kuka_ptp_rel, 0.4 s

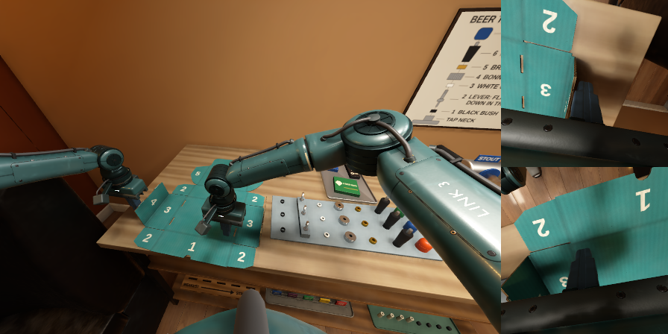R joints 99 -3 -117 85 102 -63 95, 415 74 47, 1 2 -100, 21 98 2, 0. L joints 102 57 -123 83 100 -67 12, 499 392 55, 1 -1 -100, 18 98 -1, 0. Torso joints 369. Base. Camera 117 0 512, 81 0 -59, 0 -100 0

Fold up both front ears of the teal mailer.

R: PTP_REL {A1 3.97, A2 11.16, A3 -4.89, A4 19.74, A5 -6.58, A6 5.77, A7 7.76}
R: GRIP(0.2)
L: PTP_REL {A1 -2.63, A2 7.81, A3 -0.51, A4 11.18, A5 -7.59, A6 3.29, A7 5.50}
SET_torso({t1 1.7})
